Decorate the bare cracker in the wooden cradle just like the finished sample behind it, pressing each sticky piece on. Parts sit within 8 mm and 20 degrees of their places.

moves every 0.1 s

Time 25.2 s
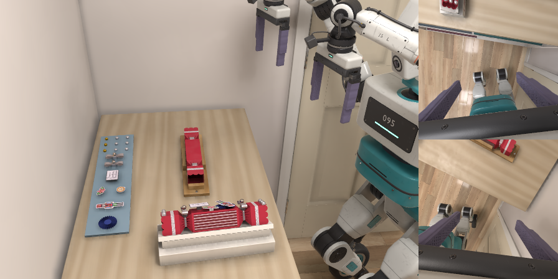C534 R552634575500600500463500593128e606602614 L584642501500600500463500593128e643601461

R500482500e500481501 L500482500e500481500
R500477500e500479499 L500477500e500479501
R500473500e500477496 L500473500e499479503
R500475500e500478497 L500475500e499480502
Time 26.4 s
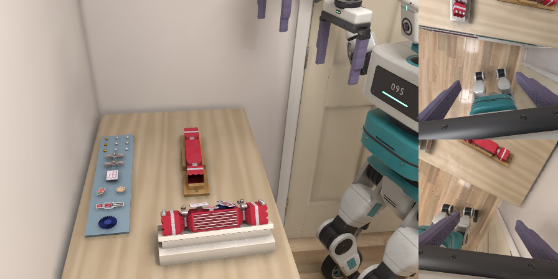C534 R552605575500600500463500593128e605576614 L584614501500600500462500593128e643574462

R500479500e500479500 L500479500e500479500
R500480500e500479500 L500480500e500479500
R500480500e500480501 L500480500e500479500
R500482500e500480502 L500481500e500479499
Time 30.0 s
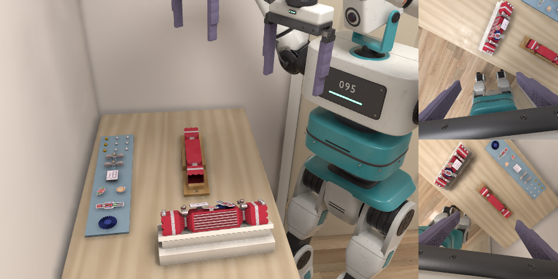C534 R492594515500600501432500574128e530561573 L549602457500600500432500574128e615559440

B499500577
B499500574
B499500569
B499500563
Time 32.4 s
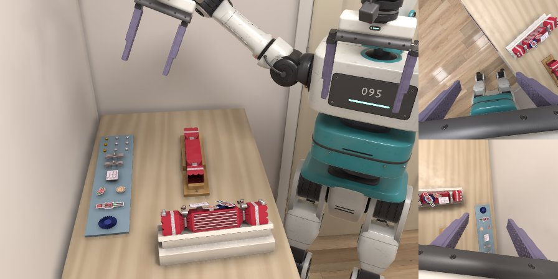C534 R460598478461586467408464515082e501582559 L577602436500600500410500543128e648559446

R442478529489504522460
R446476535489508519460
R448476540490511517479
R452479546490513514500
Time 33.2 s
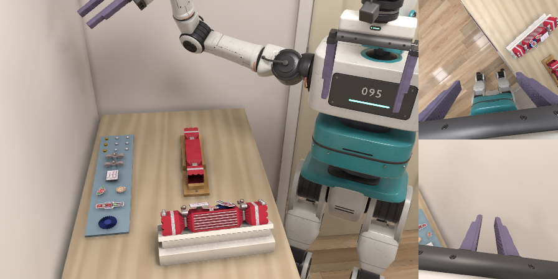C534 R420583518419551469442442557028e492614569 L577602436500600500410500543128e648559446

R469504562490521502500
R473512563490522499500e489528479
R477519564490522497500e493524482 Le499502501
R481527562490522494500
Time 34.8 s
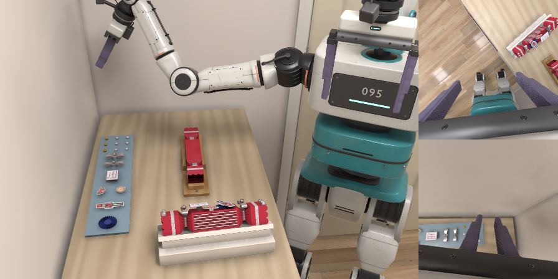C534 R412640576450586507508496600028e484638539 L577602436500600500410500543128e648559446

R505513499498503495500e499499494
R505512498498503495500e500500494
R505512497498503495500e499498493
R505512498498503495500e499497492
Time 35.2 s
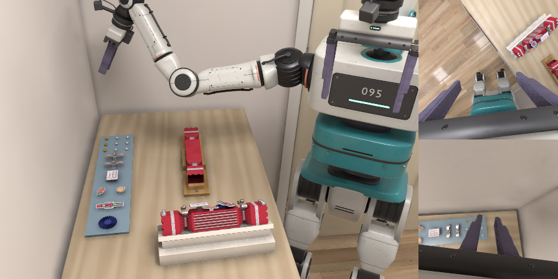C534 R414645575457590507513499599028e484638536 L577602436500600500410500543128e647559446

R505513498498502495500e499497492
R512524491496504489500e499493482
R523541478492507479500e500486469
R532546464491507472500e501478464
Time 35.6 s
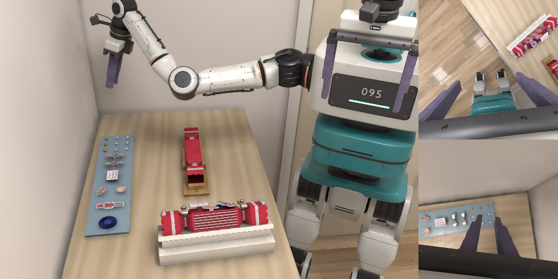C534 R422659568478598500521504598028e483635528 L577602436500600500410500543128e647560446

R537540455493505470500e503473463
R538527449496501471500e505470465 Le500499500
R535515443499496472500e507468469 Le499500500
R522508443502488480500e509471470
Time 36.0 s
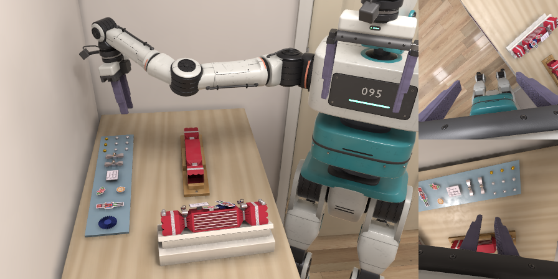C534 R436669546519598496520501598028e486622513 L577602436500600500410500543128e647559446

R503509446503480491500e512478471
R484521458501479504500e511488474
R469536474499482514500e508502479
R469545488498489516500e505513484
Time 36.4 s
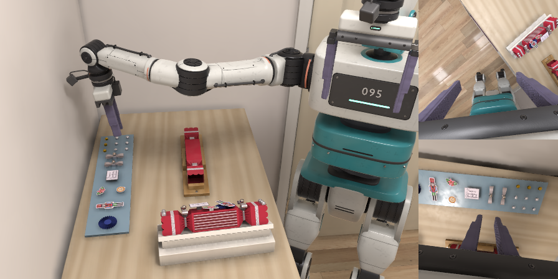C534 R428681530511599502491499600028e490617501 L577602436500600500410500543128e647559446

R476546496498494513500e505522488
R486540500499498509500e502523492
R494534501
R498528501
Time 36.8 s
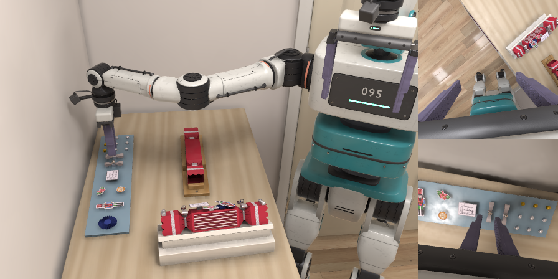C534 R423697530501600500488500599028e491626498 L577602436500600500410500543128e647559446

R499523501
R500516500
hold
hold
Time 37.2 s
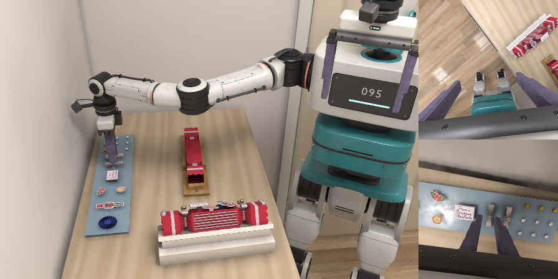C534 R423703530500600500489500599028e491630499 L577602436500600500410500543128e647559446

hold
hold
R498508502
R497515503
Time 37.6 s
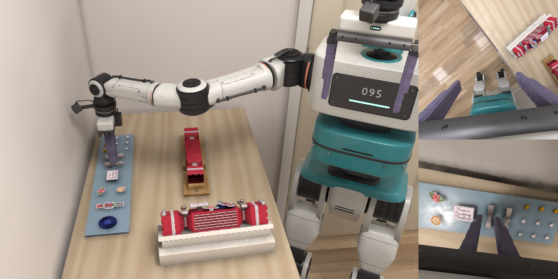C534 R422705530500600500489500599028e491631499 L577602436500600500410500543128e647559446

R497517503
R499514501
R500508500
hold
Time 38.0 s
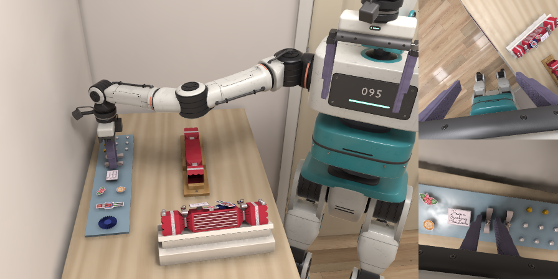C534 R422710531500600501489500599028e490634501 L577602436500600500410500543128e647559446

hold
R500500500500500500480
hold
hold
hold
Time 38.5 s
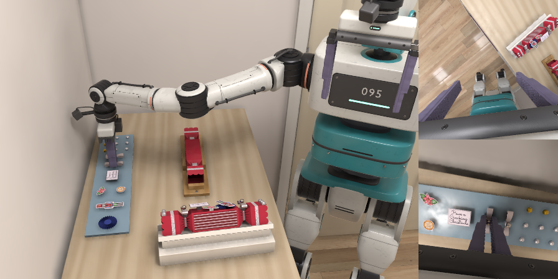C534 R422710531500600501489499599011e490634501 L577602436500600500410500543128e647559446

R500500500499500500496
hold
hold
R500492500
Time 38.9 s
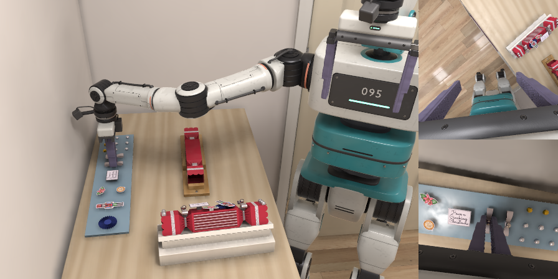C534 R422710531500600500489500599011e490634501 L577602436500600500410500543128e647559446

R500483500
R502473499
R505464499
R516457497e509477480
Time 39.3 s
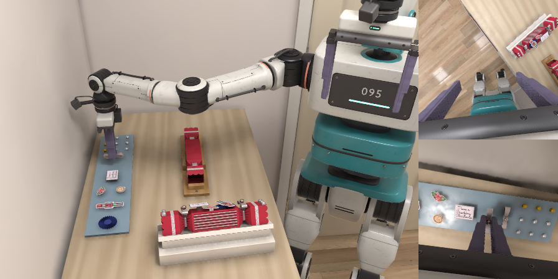C534 R423699530500600500489500599011e491629499 L577602436500600500410500543128e647559446

R529456495e516475472
R542466491501501500500e525483462
R551479489e530490460
R556491488
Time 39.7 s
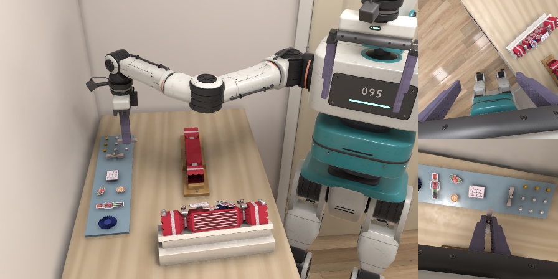C534 R439684527498600500490500599011e501621483 L577602436500600500410500543128e647559446

R559498488
R559501488
R558501488500501498500
R554501489
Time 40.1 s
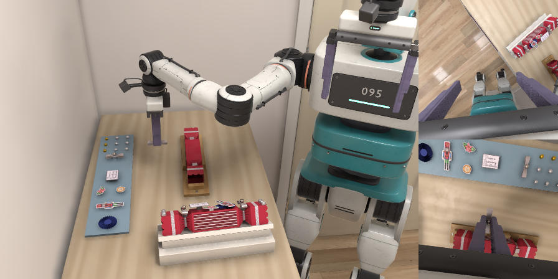C534 R464683521498600500490500600011e518621468 L577602436500600500410500543128e647559446

R548502490
R541506492e532502484
R535509493
R528510495500501499500
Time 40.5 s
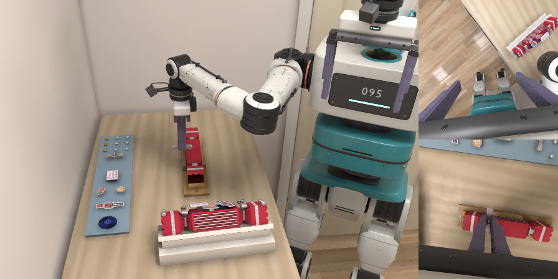C534 R482685517499600500490500600011e532622461 L577602436500600500410500543128e647559446

R522511497
R516509498
R511506498
R505503499
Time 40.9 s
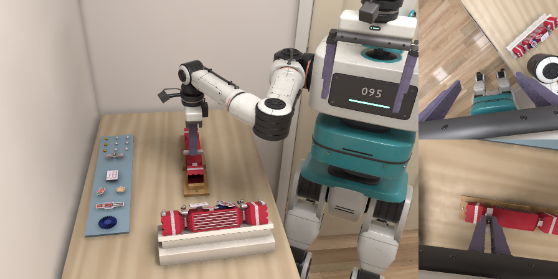C534 R490689516499600500491500600011e539625459 L577602436500600500410500543128e647559446

hold
hold
R500506500
R501512499
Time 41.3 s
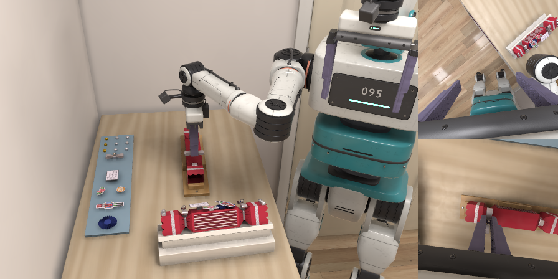C534 R490690516500600500491500600011e539625459 L577602436500600500410500543128e647559446

R501516499
R500516500
R500514500
R500510500
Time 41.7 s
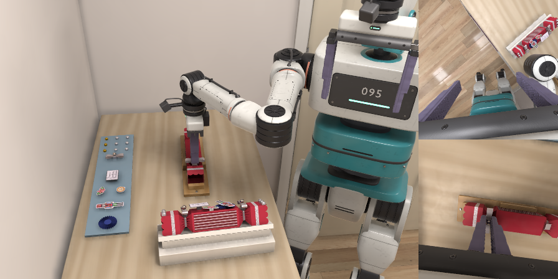C534 R490697516500600500491500600011e539629459 L577602436500600500410500543128e647559446

R500505500
hold
hold
R499501500500500500511
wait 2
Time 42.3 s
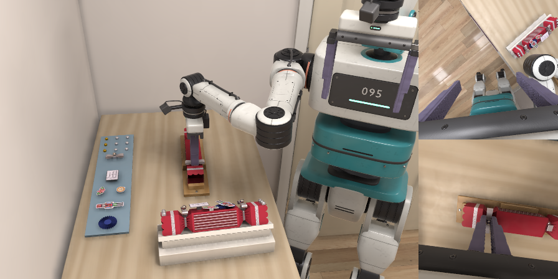C534 R490698516500600500491500600015e539630459 L577602436500600500410500543128e648559446

R500500500
hold
hold
R500500500
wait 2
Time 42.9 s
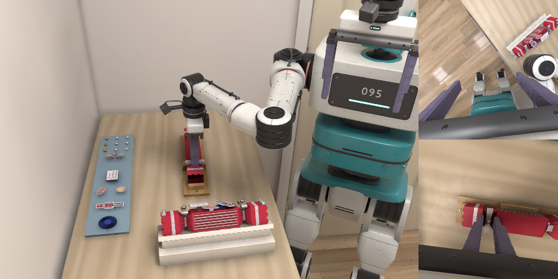C534 R490698516500600500491500600022e539630459 L577602436500600500410500543128e647559446

R500494500
R500488500
R500486500
R500489500
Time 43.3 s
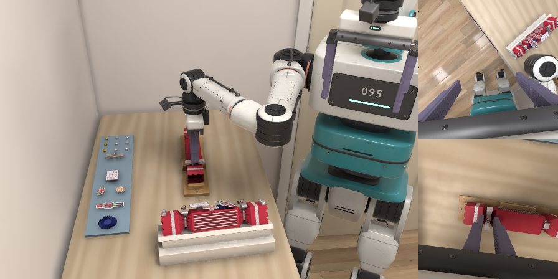C534 R490694516500600500491500600022e539628459 L577602436500600500410500543128e647559446

R500493500
hold
hold
R500501500501500499478
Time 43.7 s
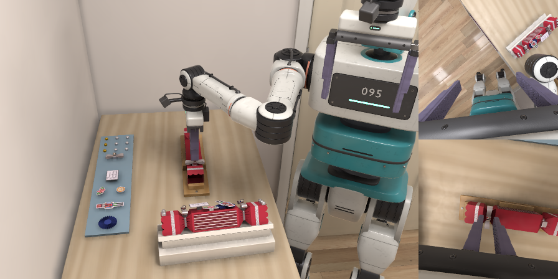C534 R490692516500600500491500600022e539627459 L577602436500600500410500543128e647559446

hold
R500500500500500500500
hold
R500500500
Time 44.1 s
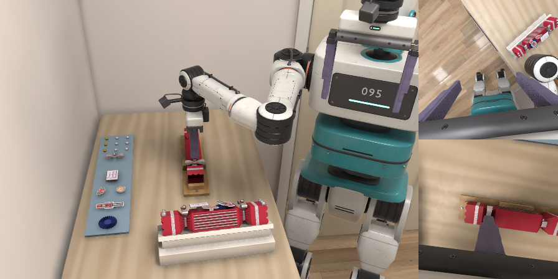C534 R490692516500600500491500600000e539627459 L577602436500600500410500543128e647559446

R500504500
R500508500
R500506500
hold
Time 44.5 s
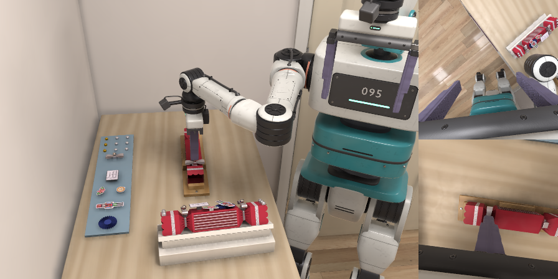C534 R490694516500600500492500600000e539628459 L577602436500600500410500543128e647559446

hold
hold
hold
hold
hold
R500503500
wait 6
R500495500
R497488500500500500528
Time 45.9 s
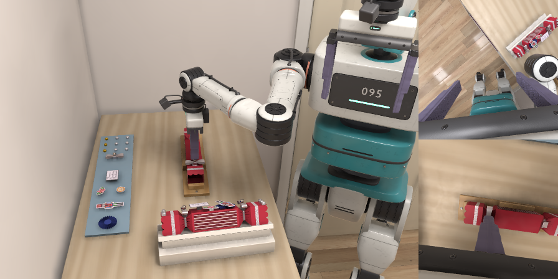C534 R490692516500600500492500600000e539628459 L577602436500600500410500543128e648559446

R485485504
R471489510
R456498516
R446506520500499500500
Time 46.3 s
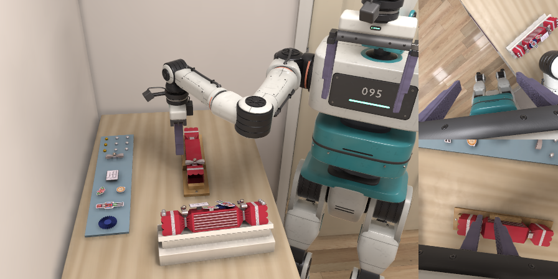C534 R475689521500600500491500600028e528625463 L577602436500600500410500543128e648559446

R442510522
R442511522
R441510522500499501500e457501535
R442510522
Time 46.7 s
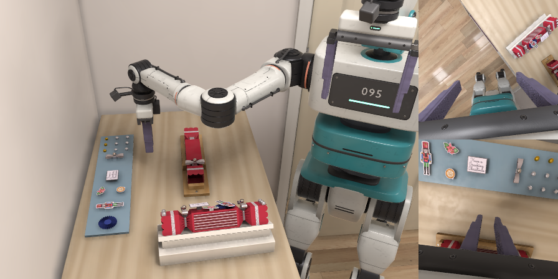C534 R450694531502600500490500599028e507627477 L577602436500600500410500543128e648559446

R446509520
R451509518500499502500
R457510515
R463512512
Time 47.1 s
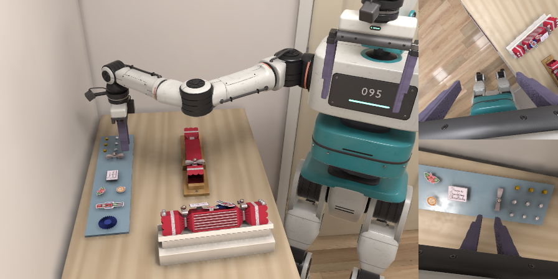C534 R431698538501600500489500599028e493629494 L577602436500600500410500543128e648559446

R470512510
R477511508
R483509505
R489506503500499501500
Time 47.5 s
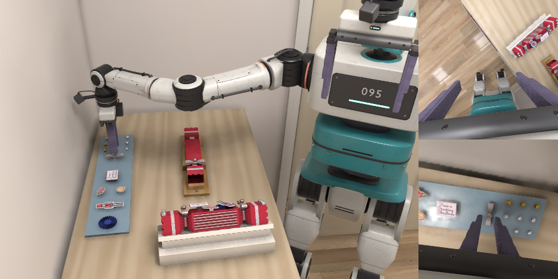C534 R422702542501600501489500599028e488631506 L577602436500600500410500543128e648559446

R494503501
hold
hold
hold
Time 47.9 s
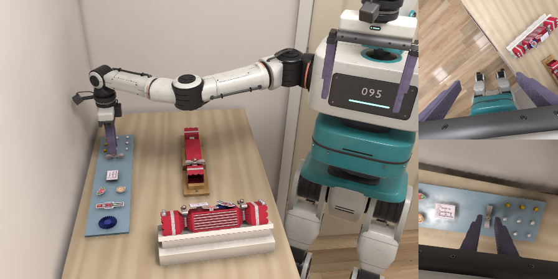C534 R421703542500600501488499599028e487632508 L577602436500600500410500543128e647559446

R500508500
R501516500
R501517500500501500500
R500513500
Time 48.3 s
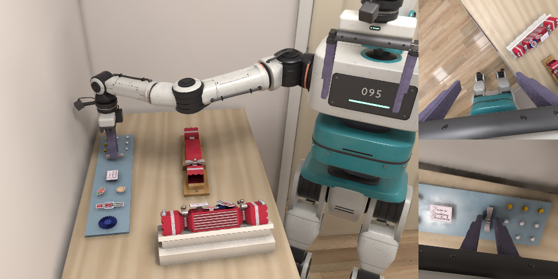C534 R421709542500600500489500599028e488634508 L577602436500600500410500543128e647559446

R500507500
hold
hold
R500500500500500500480
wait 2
